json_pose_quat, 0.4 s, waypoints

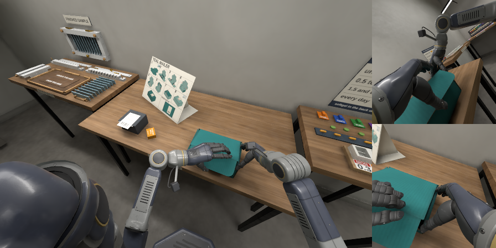R 491 -90 87, 2 40 -91, 100 -6 0, 96, tips 18 -12 123, 19 109 123, 3 107 125, -13 107 122, -28 105 102. L 413 4 115, 36 -63 -69, -35 59 -73, 96, tips 18 13 122, 21 -105 124, 4 -106 125, -12 -107 121, -28 -105 102. Base. Head 20 46. Camera 103 28 629, 66 24 -72, 34 -94 0
{"right": {"position": [0.491, -0.090, 0.087], "rotation": [0.143, -0.713, -0.670, -0.150], "gripper": 0.096, "thumb": [0.018, -0.012, 0.123], "index": [0.019, 0.109, 0.123], "middle": [0.003, 0.107, 0.125], "ring": [-0.013, 0.107, 0.122], "little": [-0.028, 0.105, 0.102]}, "left": {"position": [0.413, 0.004, 0.115], "rotation": [0.101, -0.241, 0.886, -0.382], "gripper": 0.096, "thumb": [0.018, 0.013, 0.122], "index": [0.021, -0.105, 0.124], "middle": [0.004, -0.106, 0.125], "ring": [-0.012, -0.107, 0.121], "little": [-0.028, -0.105, 0.102]}, "base": [0.000, 0.000, 0.000], "head": [0.347, 0.800]}

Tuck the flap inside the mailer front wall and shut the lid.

{"right": {"position": [0.490, -0.089, 0.074], "rotation": [0.142, -0.710, -0.675, -0.143], "gripper": 0.091, "thumb": [0.005, -0.007, 0.123], "index": [0.019, 0.101, 0.126], "middle": [0.005, 0.106, 0.125], "ring": [-0.012, 0.107, 0.122], "little": [-0.029, 0.105, 0.102]}, "left": {"position": [0.447, 0.002, 0.138], "rotation": [0.103, -0.236, 0.887, -0.384], "thumb": [0.009, 0.007, 0.123], "middle": [0.004, -0.107, 0.125]}, "base": [0.000, 0.001, 0.000], "head": [0.346, 0.800]}
